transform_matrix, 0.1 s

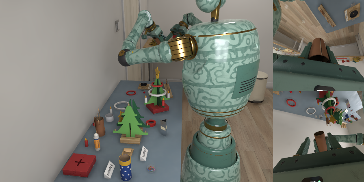R 439 -35 1141, 0 81 -59, -100 0 1, 60. L 439 43 1142, -1 -58 -81, 100 0 -1, 45. Base. Camera -735 1032 1484, 76 -51 -40, -57 -82 -4
right matrix: -0.007 -1.000 0.000 0.439 -0.587 0.004 0.810 -0.035 -0.810 0.005 -0.587 1.141; gripper: 0.060
left matrix: -0.004 1.000 -0.009 0.439 0.814 -0.003 -0.580 0.043 -0.580 -0.010 -0.814 1.142; gripper: 0.045
base: 0.000 0.000 0.000

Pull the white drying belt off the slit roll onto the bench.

right matrix: -0.007 -1.000 0.000 0.439 -0.587 0.005 0.810 -0.035 -0.810 0.006 -0.587 1.141
left matrix: -0.003 1.000 -0.009 0.439 0.814 -0.003 -0.581 0.043 -0.581 -0.009 -0.814 1.142; gripper: 0.042
base: -0.003 0.002 0.004
